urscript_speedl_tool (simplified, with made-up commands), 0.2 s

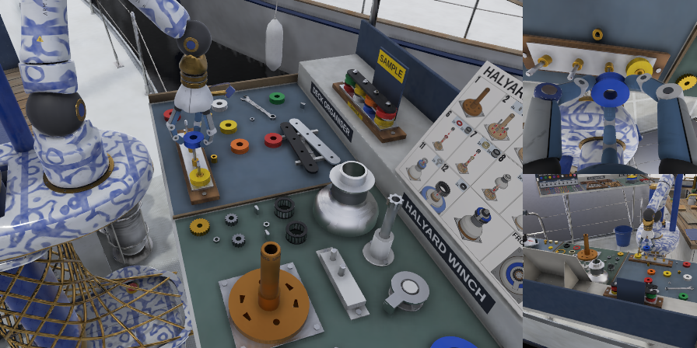R -163 601 825, -9 100 -4, -10 -5 -99, 46, tips 0 -30 146, 27 16 146, -29 16 146. Base. Camera 1577, 1 66 75, 100 -1 0

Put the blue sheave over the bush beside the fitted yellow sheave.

speedl(in_tool([-0.009, 0.001, 0.003, -0.01, 0.01, 0.05]), a=5)
rq_move(198)
set_thumb([0.000, 0.000, 0.000])
set_index([0.000, 0.000, 0.000])
set_middle([0.000, 0.000, 0.000])
set_base([0.000, 0.000, 0.00])
